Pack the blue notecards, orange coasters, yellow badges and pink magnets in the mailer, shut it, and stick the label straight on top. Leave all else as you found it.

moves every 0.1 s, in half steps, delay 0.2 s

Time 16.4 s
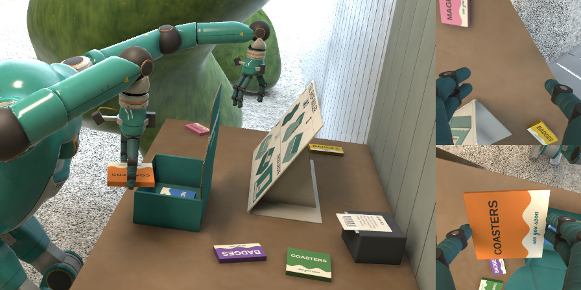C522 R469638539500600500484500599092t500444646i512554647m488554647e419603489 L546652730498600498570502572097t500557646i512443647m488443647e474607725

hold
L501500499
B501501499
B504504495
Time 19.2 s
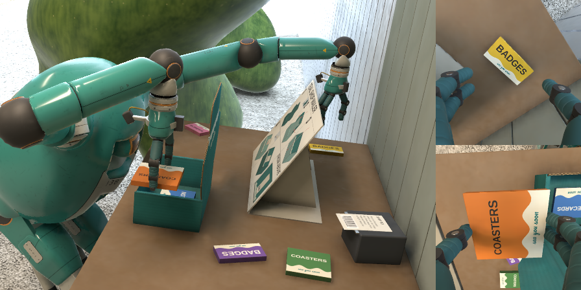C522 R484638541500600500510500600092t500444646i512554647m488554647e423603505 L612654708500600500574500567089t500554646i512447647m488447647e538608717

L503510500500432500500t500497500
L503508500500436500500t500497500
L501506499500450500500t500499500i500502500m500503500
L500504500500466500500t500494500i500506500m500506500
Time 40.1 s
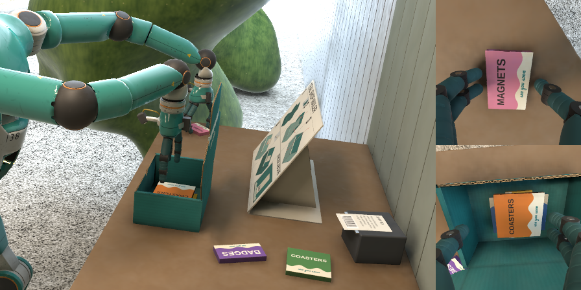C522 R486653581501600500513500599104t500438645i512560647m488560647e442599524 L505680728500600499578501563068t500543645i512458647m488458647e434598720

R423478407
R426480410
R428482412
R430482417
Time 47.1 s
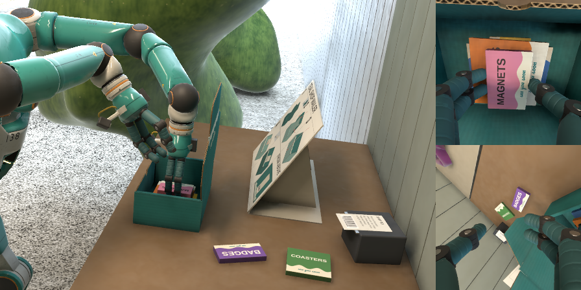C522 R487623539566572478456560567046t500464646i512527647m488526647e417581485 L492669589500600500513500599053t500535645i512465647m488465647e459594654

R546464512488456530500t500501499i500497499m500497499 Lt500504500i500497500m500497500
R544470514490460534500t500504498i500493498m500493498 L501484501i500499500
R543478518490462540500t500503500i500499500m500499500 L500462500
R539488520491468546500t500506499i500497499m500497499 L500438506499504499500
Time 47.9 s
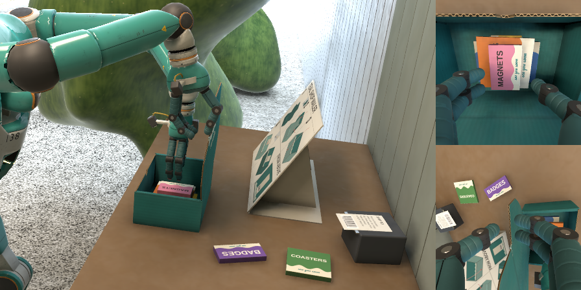C522 R505614545524597498405524520016t500481644i512515645m488515645e430574502 L492655591501600498519501598058t500538645i512463647m488462647e459587657

R510514507497492524500t500499501 L506410579492578488500t500489500i500512500m500512500
R506508500499496513500i500502500 L506412576498572493500t500497499i500503499m500503499
R501504499499500504500 L509416570503564497500t500499500i500502500m500501500
L515424566508560500500t500498500i500501500m500501500
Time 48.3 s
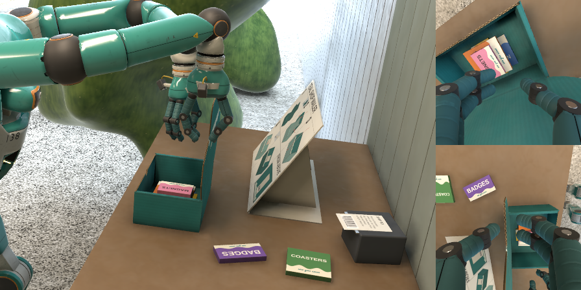C522 R507617547500600497401500511021t500480645i512518646m488518646e439575521 L494636607508599489566503575029t500523645i512477647m488477647e456578677

L524430566513562501500t500492498i500506499m500506499
L535446557516562504500t500497500i500504500m500504500
L547462543516562504500t500497499i500503499m500503499
L562482524513558504500t500502502i500500501m500500501
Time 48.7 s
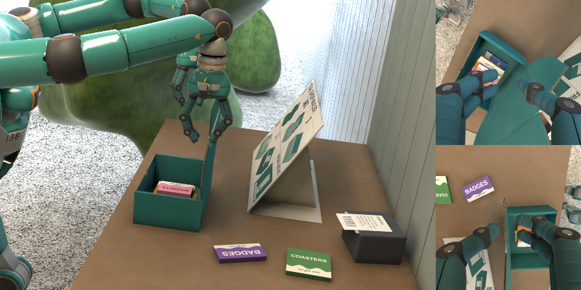C522 R507617547499600497401500511022t500480646i512519646m488519646e440576522 L498620621504600493593499537022t500519644i512480646m488480646e452573685

L570496510511556502500t500499500i500501500m500501500
L561504499510544501500t500501501i500500501m500500501
L545504495507528501500t500501500
L525502496504514498500
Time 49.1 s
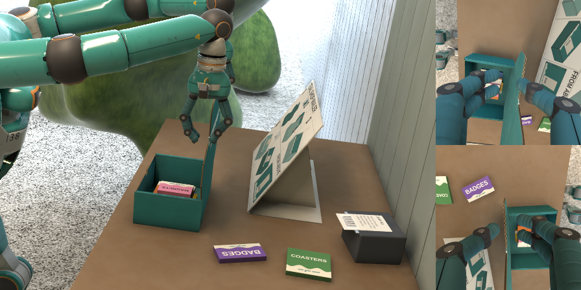C522 R507618547499600496401500511022t500480646i512519646m488519646e440576522 L511617626500600501600500496021t500519645i512481646m488481646e455572675

hold
hold
R503512500t500501500i500499500m500499500 L501514501500500500500t500499500m500501500
R504524498t500504499i500498500m500498500 L503526503
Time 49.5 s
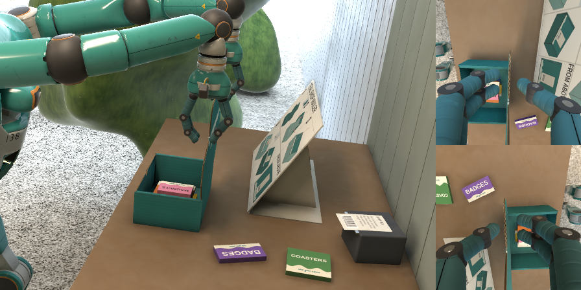C522 R507617547500600496401500511022t500480646i512519646m488519646e440576522 L516617625500600504599500487022t500520645i512481647m488481647e456573666

R506540500t500501500i500501500m500501500 L502542504
R508548500501500501500t500504500i500497500m500497500 L500548506500502500500t500496500i500505500m500505500
R506550500t500504500i500496500m500496500e503520497 L500550506t500495500i500506500m500505500
R503542500t500505500 L502544504i500506500m500506500
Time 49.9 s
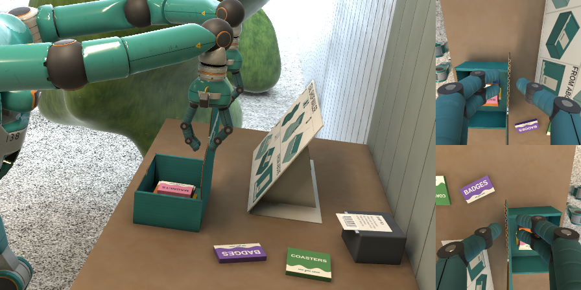C522 R508624547499600497401500511019t500482645i512518646m488518646e440578522 L516624625500600504599501487020t500519645i512481647m488482647e457575668

R500534497t500505500i500496500m500496500 L500534500t500495500i500506500m500506500
R500526497t500504500i500496500m500496500 L500524500t500495500i500506500m500506500
R500512500t500505500i500496500m500496500 L500512500t500495500i500506499m500506499
R499504501500502500500t500505500i500496500m500496500 L499504501500496500500t500495500i500506499m500506499
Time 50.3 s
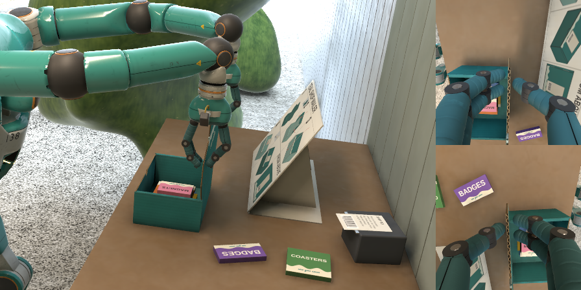C522 R508632547499600497401499511009t500488645i512513646m488514646e441582521 L516632626500600503599501486007t500513645i512489647m488489647e457580670

R493498502500516500500t500505500i500496500m500496500 L493500499500484500500t500495500i500502500m500505500
R486500503500532500500t500499500i500496500m500496500 L486500498500468500500t500497499i500503499m500502499
R479500508500552500500i500495500m500499500 L479500497500448500500t500493496i500506497m500506497
R474500511499568501500t500505498i500498499m500498499 L473500494500432500500t500488493i500509495m500510494
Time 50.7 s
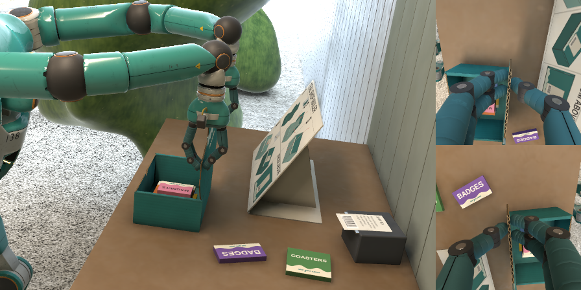C522 R508633547499600497402499519001t500492646i512509647m488510647e440583520 L515633626500600504600501494000t500509646i512492647m488492648e457580671

R471500517499576501500t500512496i500496498m500495498e494492483 L470500488500424500500i500508496e495486514
R471498520501580501500t500516493i500494496m500491496e492488485 L470498486500420500500t500487494i500506498m500513495
R476498526501580501500t500515493i500494497m500489495 L471498479500420500500m500513495
R480498531501578501500i500493497 L475498474500420500500
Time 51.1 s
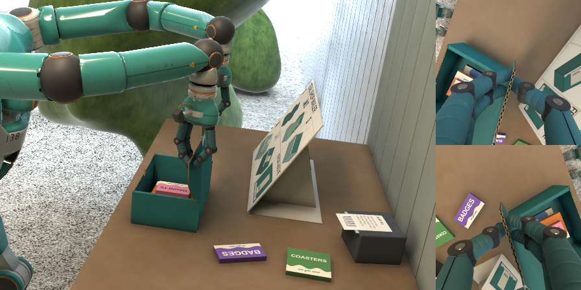C522 R502633549497600497423500564000t500491646i512506646m488510647e439583516 L510634625498600504590500543000t500509645i512496645m488491647e457579675

R484500535501578501500 L479500473500420500500m500511495
R489498536500582500500 L482500470499418499500
R493500537501582499500 L487500467499418499500
R492502536501576496500e500492503 L487502469498424496500
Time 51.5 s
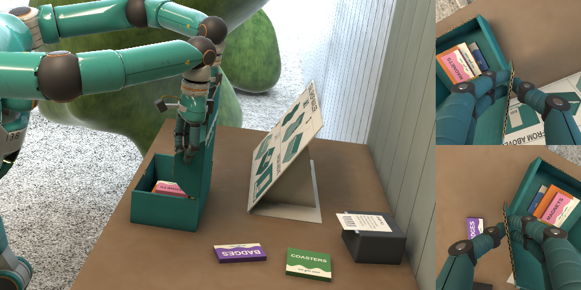C522 R498633555496600499472500596000t500492646i512506645m488509646e438582515 L504633620497600502550500586000t500509645i512495646m488493646e456577675

R483508528502556483500 L479510478496444483500
R470516518500534470500m500492497 L468518490495466470500
R458526510500516459500 L459526500493484461500
R452534508497502453500 L455532505494498454500
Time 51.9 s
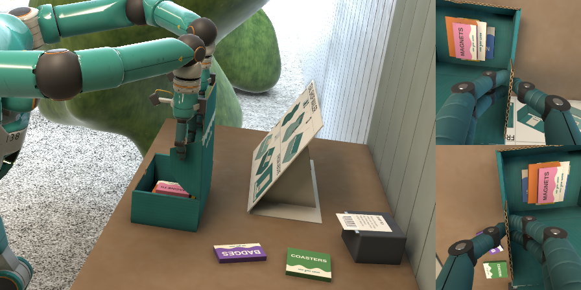C522 R495634561505600499520500598000t500492646i512506646m488508646e438581514 L500635615505600500505500600000t500509645i512495646m488493646e455575676

R461530504497498462500 L459534495497508465500e492532547
R478522504499498477500 L471526484499510480500e512598525
R490514502499498486500 L488516495500502489500e515644516
R494510500500498489500 L498510514498494490500i500508496m500507497e503632514
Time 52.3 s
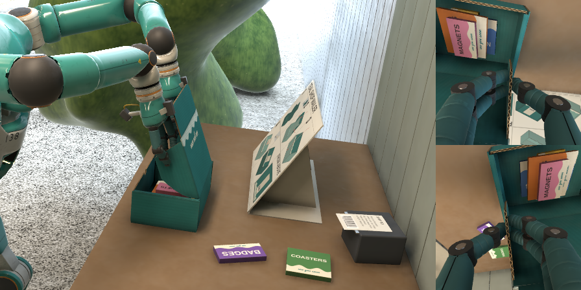C522 R487640563534594496522496597000t500492646i512506646m488508646e431581501 L492640615532595496505503600000t500509645i512494646m488495646e452576689

R494510500498500490500 L499508516498494490500e495578512
R492512500498500490500 L496510507498498490500e495538509
R492514500498500490500 L493512502500500492500e496524507
R492514500498498490500 L490512502501500490500e496532504
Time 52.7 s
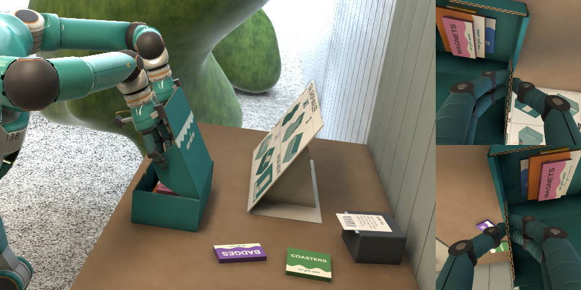C522 R486642563542590496522494598000t500492646i512506646m488508646e429582498 L491642616540592494503505600000t500509645i512494646m488493646e453600692

R493512502498498490500 L492512500501502490500e496540502
R490518502497500486500 L490516502500502489500e493552502
R482534499495500470500 L483532504499502475500e479590505
R473548500494498456500 L475546504497502462500i500506498m500510496e465614509
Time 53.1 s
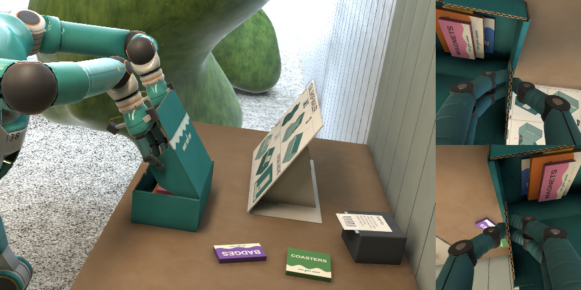C522 R484644563550587495520494598000t500492646i512506646m488508646e429583497 L489644616546588493505505600000t500509645i512494646m488493646e452606693

R476552500494498454500 L475548504497500462500e459604512
R482548502494500459500 L480544504499500466500e462580511
R487536502496500469500 L487534502497502473500e468556508
R492528500498500479500t500510496i500494498m500494498 L490524502498502482500t500491496i500505498m500507497e475538507
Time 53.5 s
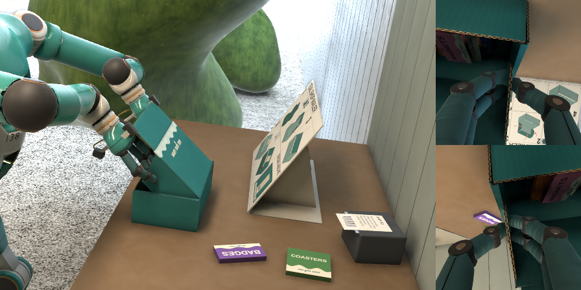C522 R480651563570571493517493598000t500492646i512506646m488509646e429591496 L485652617564576491507507600000t500509645i512494646m488493646e446627695

R496516499498500487500t500503499i500498499m500498499 L494512500500500492500t500497499i500502499m500502499
Rt500499500i500501500m500501500 Lt500501500i500499500m500499500
Rt500498500i500502500m500502500 Lt500502500i500497500m500498500
R500502500499500501500t500497500i500503500m500503500 L500500500500500500500t500503499i500496500m500496500
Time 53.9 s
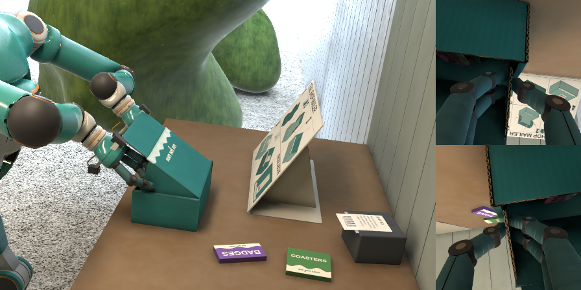C522 R478656563582557492516492598000t500492646i512507646m488509647e430599498 L483657617575566489508507599000t500510646i512494647m488493646e441635697

Rt500495500i500505500m500504500 Lt500504499i500494500m500495500
R503500500t500492499i500507500m500505500 Lt500506499i500493500m500493500
Rt500494499 Lt500504500i500494500
hold
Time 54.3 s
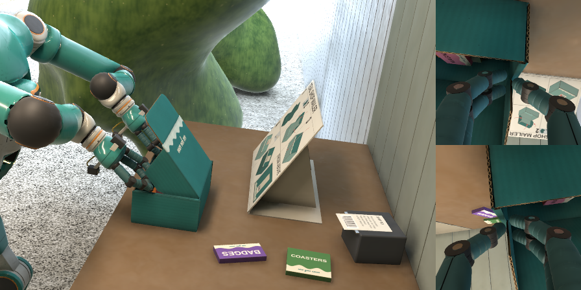C522 R478657564582557492516492598008t500487646i512511646m488513647e431599498 L483657617575566489508507599008t500514645i512489646m488489646e441635697

Rt500499500i500502501
hold
Rt500501500
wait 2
R492492500t500498500i500502500m500502500 L493492502t500502500i500498500m500498500
R482484502501500501500t500496500i500504500m500504500 L485484502t500504500i500495500m500495500
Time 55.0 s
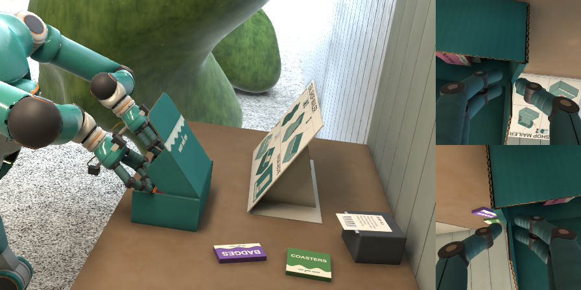C522 R478657563582557491516493598016t500483645i512516647m488516647e431599498 L483657617575566489508507599016t500518645i512484647m488484646e441635697

R468478506506496508500 L480472504506508503500t500512500i500487500m500487500
R455478510511492521500 L480464506513520507500t500519500i500480500m500480500
R445478512520486540500e466446455 L492456512525542515500t500525500i500475500m500475500
R441478514529480557500e445434441 L506456514533560520500t500527500i500473500m500473500
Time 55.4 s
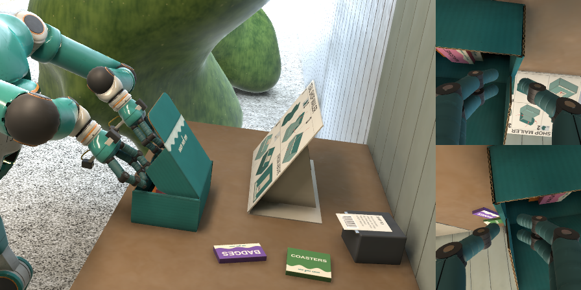C522 R473654565579561495514490599023t500480645i512519647m488519647e430598497 L480652618573567488512504599032t500525645i512476647m488476646e441634697

R445472509532480560500e434436436 L516450515535568518500t500520500i500480500m500479500
R453468503529482554500 L520450516532570513500
R463464496526486548500 L525448517529570507500
R468462490523488546500 L528448517527568503500
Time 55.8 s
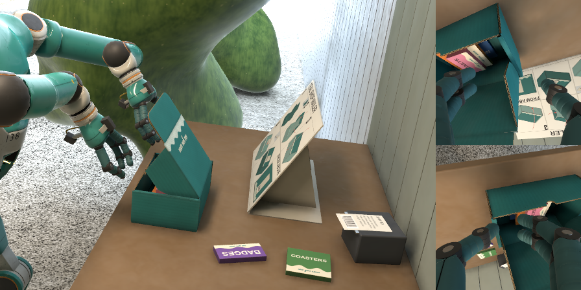C522 R462650567554583515509477597024t500479645i512520647m488520647e420586486 L480644620560577478548487587086t500552646i512449647m488450647e443618706

R474454481523488546500 L530448514525566499500
R478450474523488549500 L533452514524564495500
R487444464525492550500 L537454515525564488500
R498440455529496551500 L542456514526566483500
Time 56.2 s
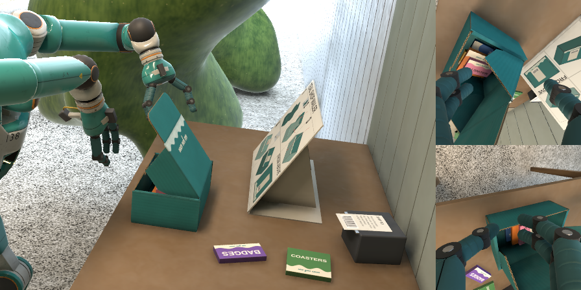C522 R453640565517591537511461591024t500479645i512520647m488520647e409579479 L487632624543584468586473543094t500556646i512445647m488445647e441605712

R519442447540506554500 L543462512529566478500
R542452443549518553500 L546470512530566473500
R557470452556530549500e501538493 L549480509531566469500
R565486468557536544500e503550494 L551488506533566468500
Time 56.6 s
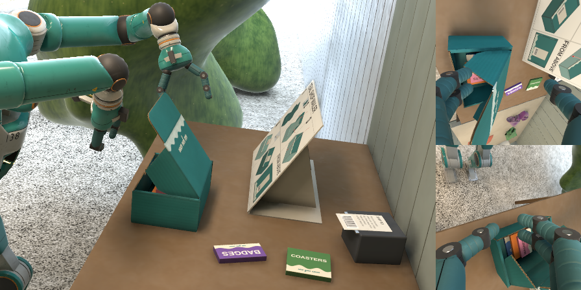C522 R453628556486578560530445578024t500479645i512520647m488520647e403580475 L496623627539585465589456492094t500556646i512445647m488445647e442599711

R563498482554538536500e501570493 L551502504533564468500
R558498493552538532500e494586492 L548512498531564469500
R553498505554538530500e491604495 L544528491527564473500
R551492512556538527500e485622502 L542532484525564476500
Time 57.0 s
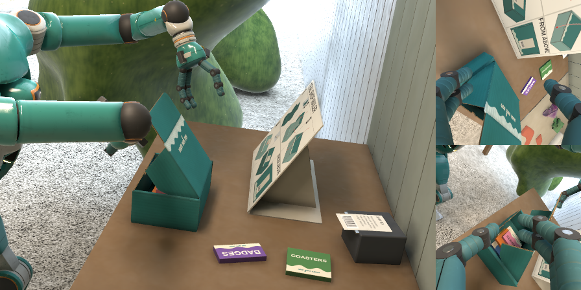C522 R466624550488543590563434540024t500479645i512520647m488520647e403591474 L507622627542584465561445443095t500556646i512445647m488445647e444597709

R543492512550532522500e482614508 L536544479520564481500
R532492510537524515500e482588511 L531550472514562485500
R516496506520514508500e489550506 L525556464508562491500
R504498504 L519556455503562494500
